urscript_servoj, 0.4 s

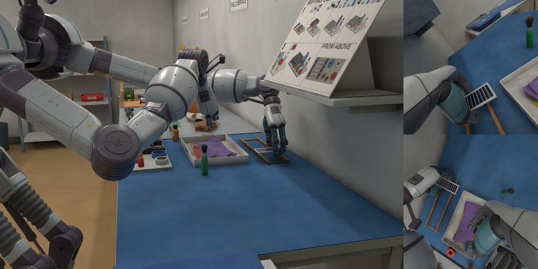R joints 83 7 -55 101 59 -92 149, 651 285 196, -10 90 -43, 28 -39 -88, 28, tips 21 34 153, 30 82 155, 6 82 155. L joints 92 39 -58 60 98 -70 -61, 893 286 49, 2 -2 -100, -34 94 -2, 48, tips 21 -24 153, 30 -92 155, 6 -93 154. Torso joints 419. Base. Camera 847 -1097 455, -16 96 -25, 99 16 -2
servoj([1.4570, 0.1159, -0.9624, 1.7596, 1.0232, -1.5971, 2.6038]) # right
rq_move(196) # right
set_thumb([0.021, 0.034, 0.153]) # right
set_index([0.030, 0.082, 0.155]) # right
set_middle([0.006, 0.082, 0.155]) # right
servoj([1.5991, 0.6758, -1.0149, 1.0395, 1.7020, -1.2153, -1.0679]) # left
rq_move(152) # left
set_thumb([0.021, -0.024, 0.153]) # left
set_index([0.030, -0.092, 0.155]) # left
set_middle([0.006, -0.093, 0.154]) # left
set_torso([0.419])
set_base([0.000, 0.000, 0.0000])

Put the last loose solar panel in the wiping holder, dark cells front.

servoj([1.4572, 0.1156, -0.9628, 1.7604, 1.0226, -1.5977, 2.6050]) # right
rq_move(195) # right
set_index([0.029, 0.081, 0.155]) # right
set_middle([0.005, 0.081, 0.155]) # right
servoj([1.5383, 0.8098, -0.9413, 1.2141, 1.7690, -1.2127, -1.0628]) # left
rq_move(184) # left
set_thumb([0.023, -0.029, 0.152]) # left
set_index([0.030, -0.088, 0.155]) # left
set_middle([0.006, -0.092, 0.154]) # left
set_base([0.000, 0.000, -0.0003])
